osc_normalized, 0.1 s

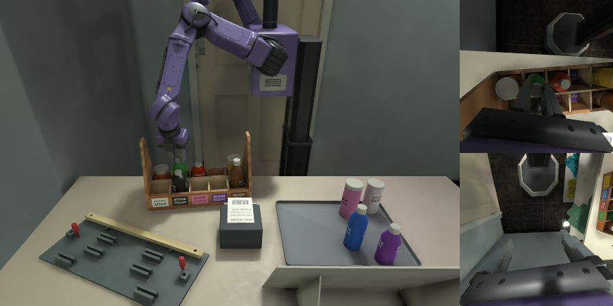R 346 -48 421, 0 0 -100, -13 99 0, 94. L 398 429 139, -5 -30 -95, -99 14 1, 24. Base. Camera 206 1292 640, 1 -87 -49, -100 -1 -1

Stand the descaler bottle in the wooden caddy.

[0.000, 0.000, 0.000, 0.000, 0.000, 0.000, -1.00, 0.003, -0.001, -0.004, 0.000, 0.000, 0.000, 0.71, 0.000, 0.000, 0.000]
